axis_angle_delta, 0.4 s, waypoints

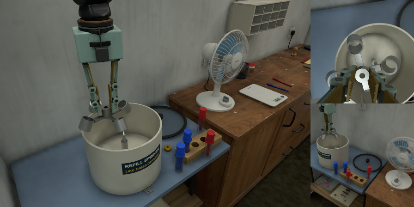R 813 188 296, 1 2 -100, -28 -96 -2, 29. Camera 262 418 658, 67 -53 -52, -62 -79 0

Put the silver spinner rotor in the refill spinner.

position: -1.1 -4.7 -5.1; rotation: -0.15 0.09 -0.98 6.9; gripper: 0.0
